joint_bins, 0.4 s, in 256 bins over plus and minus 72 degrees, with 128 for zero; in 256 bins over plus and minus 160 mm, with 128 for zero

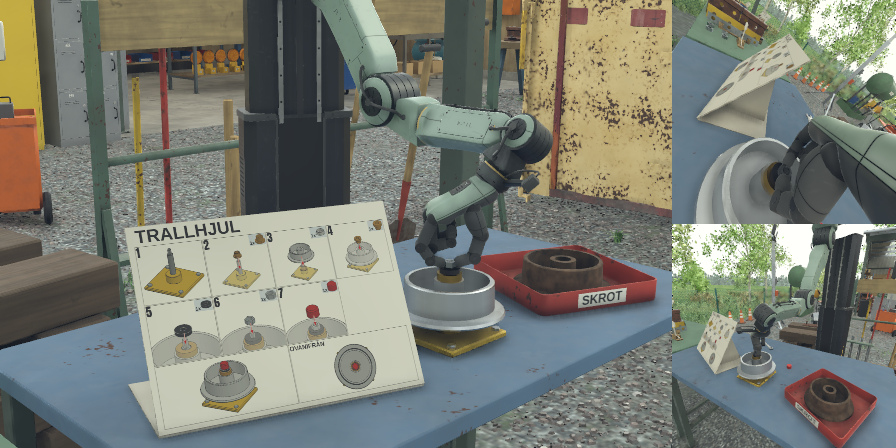R joints -24 29 62 -33 -114 121, 586 101 125, -1 -4 -100, -25 -97 4, 5, tips 22 38 128, 24 71 130, 8 54 76, -14 52 68. Torso joints 827. Base. Camera 2029 -529 614, -93 27 -25, 28 96 0

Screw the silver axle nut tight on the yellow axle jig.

128 128 128 128 128 128 6 127 121 131 127 135 132 128 128 128 128 128 128 128 128 128 128
